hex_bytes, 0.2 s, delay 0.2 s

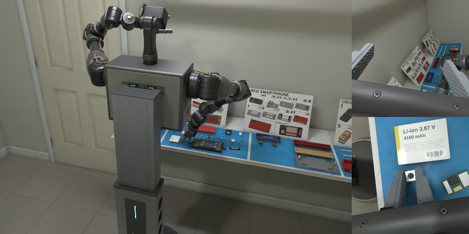R 67 1016 1586, -48 87 8, 17 0 99, 16. L -29 298 1600, 98 7 20, 15 42 -89, 110. Base. Camera 1033, 1 47 88, 100 -3 0

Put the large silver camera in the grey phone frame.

84A81E6E87657FF912E39800800800800800800000800800800
